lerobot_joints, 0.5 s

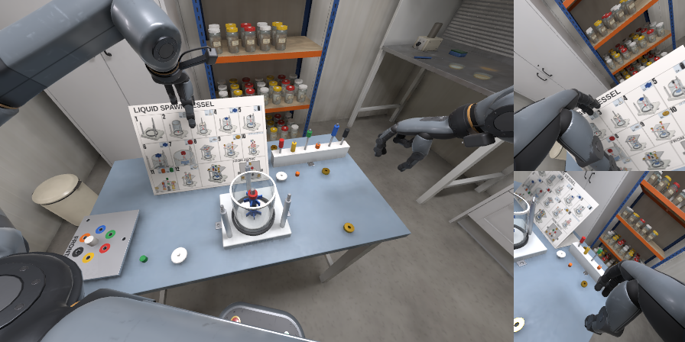R joints 72 105 -64 127 106 -49 3, 519 -268 218, -1 1 -100, 79 61 0, 44, tips 17 16 124, 26 77 124, 6 77 125, -13 40 66. L joints 65 85 -38 108 -110 95 -116, 541 276 281, -1 0 -100, -87 -49 1, 96, tips 17 13 122, 29 -106 123, 6 -105 125, -13 -40 66. Torso joints 587. Base. Head 10 48. Camera 128 14 540, 66 12 -74, 18 -98 0
{"right_j1.pos": 71.7, "right_j2.pos": 105.3, "right_j3.pos": -64.1, "right_j4.pos": 127.5, "right_j5.pos": 106.2, "right_j6.pos": -48.6, "right_j7.pos": 3.0, "right_grip.pos": 46, "right_thumb_x.pos": 17.2, "right_thumb_y.pos": 16.0, "right_thumb_z.pos": 123.9, "right_index_x.pos": 26.3, "right_index_y.pos": 76.6, "right_index_z.pos": 124.3, "right_middle_x.pos": 5.6, "right_middle_y.pos": 76.9, "right_middle_z.pos": 124.9, "right_ring_x.pos": -13.1, "right_ring_y.pos": 40.0, "right_ring_z.pos": 66.3, "left_j1.pos": 65.1, "left_j2.pos": 85.1, "left_j3.pos": -37.7, "left_j4.pos": 108.2, "left_j5.pos": -110.1, "left_j6.pos": 95.3, "left_j7.pos": -115.9, "left_grip.pos": 100, "left_thumb_x.pos": 16.7, "left_thumb_y.pos": 13.0, "left_thumb_z.pos": 121.8, "left_index_x.pos": 29.1, "left_index_y.pos": -106.1, "left_index_z.pos": 123.2, "left_middle_x.pos": 5.6, "left_middle_y.pos": -105.1, "left_middle_z.pos": 125.1, "left_ring_x.pos": -13.1, "left_ring_y.pos": -39.8, "left_ring_z.pos": 66.2, "t1.pos": 587.4, "forward.pos": 0.0, "left.pos": 0.0, "turn_left.pos": 0.0, "pan.pos": 10.3, "tilt.pos": 48.0}

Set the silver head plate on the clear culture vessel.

{"right_j1.pos": 71.7, "right_j2.pos": 105.5, "right_j3.pos": -64.0, "right_j4.pos": 127.6, "right_j5.pos": 106.2, "right_j6.pos": -48.6, "right_j7.pos": 3.0, "right_grip.pos": 46, "right_thumb_x.pos": 17.3, "right_thumb_y.pos": 16.0, "right_thumb_z.pos": 123.9, "right_index_x.pos": 25.9, "right_index_y.pos": 76.3, "right_index_z.pos": 124.2, "right_middle_x.pos": 5.6, "right_middle_y.pos": 76.8, "right_middle_z.pos": 124.9, "right_ring_x.pos": -13.3, "right_ring_y.pos": 40.0, "right_ring_z.pos": 66.3, "left_j1.pos": 65.1, "left_j2.pos": 87.4, "left_j3.pos": -37.7, "left_j4.pos": 113.0, "left_j5.pos": -110.2, "left_j6.pos": 102.6, "left_j7.pos": -103.0, "left_grip.pos": 73, "left_thumb_x.pos": 16.8, "left_thumb_y.pos": -3.2, "left_thumb_z.pos": 123.5, "left_index_x.pos": 27.3, "left_index_y.pos": -86.4, "left_index_z.pos": 124.8, "left_middle_x.pos": 5.6, "left_middle_y.pos": -89.1, "left_middle_z.pos": 124.7, "left_ring_x.pos": -13.2, "left_ring_y.pos": -39.8, "left_ring_z.pos": 66.3, "t1.pos": 587.4, "forward.pos": 0.0, "left.pos": 0.0, "turn_left.pos": 0.0, "pan.pos": 10.2, "tilt.pos": 48.1}
